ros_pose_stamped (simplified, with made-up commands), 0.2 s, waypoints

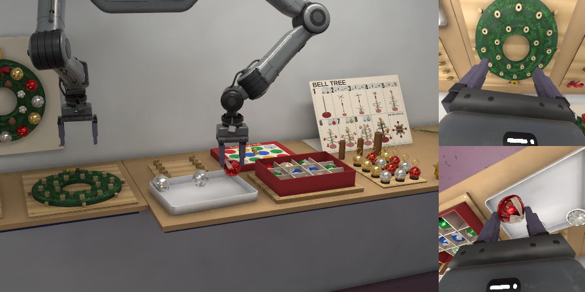R -55 -258 137, 0 0 -100, 3 100 0, 53. L 119 220 179, 0 0 -100, 0 100 0, 94. Base. Camera -1883 118 818, 93 -17 -32, -18 -98 0
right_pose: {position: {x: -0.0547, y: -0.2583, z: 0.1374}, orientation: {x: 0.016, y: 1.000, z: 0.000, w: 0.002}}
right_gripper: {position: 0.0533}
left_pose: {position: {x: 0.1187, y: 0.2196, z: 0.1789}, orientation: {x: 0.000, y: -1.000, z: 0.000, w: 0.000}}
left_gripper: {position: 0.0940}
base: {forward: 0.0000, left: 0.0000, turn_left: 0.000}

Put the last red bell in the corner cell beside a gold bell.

right_pose: {position: {x: -0.0396, y: -0.3588, z: 0.1375}, orientation: {x: -0.114, y: 0.993, z: 0.002, w: -0.002}}
right_gripper: {position: 0.0426}
left_pose: {position: {x: 0.1189, y: 0.2197, z: 0.1789}, orientation: {x: 0.000, y: -1.000, z: 0.000, w: 0.000}}
base: {forward: 0.0004, left: -0.0001, turn_left: 0.001}
